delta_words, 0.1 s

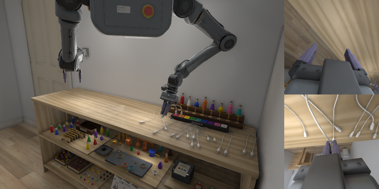R 143 383 946, -31 90 -31, 83 9 -55, 10. L -511 273 1264, 0 100 0, 98 0 21, 94. Base. Camera 479, 1 28 96, 100 -3 0

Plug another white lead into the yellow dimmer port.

R right 33 up 15 away 20 tipaway 8 ccw 2 tipright 5 close 10 L right 0 B500500500
